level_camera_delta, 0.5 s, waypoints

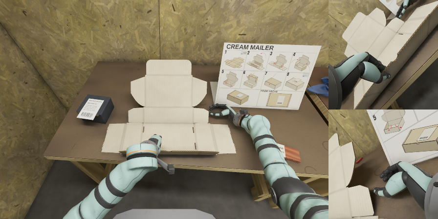R 232 589 477, -95 28 17, 23 20 95, 30, tips 13 18 104, 17 61 105, 3 61 105. L -28 556 253, 1 100 4, -16 4 -99, 0, tips 14 -32 104, 18 -42 105, 5 -41 103. Base. Head 0 45. Camera 1392, 0 77 63, 100 0 0

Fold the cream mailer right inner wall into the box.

R500501501t500500500i500500500m500500500 L500507517485500500500t503468482i497522487m499506497 B500500500
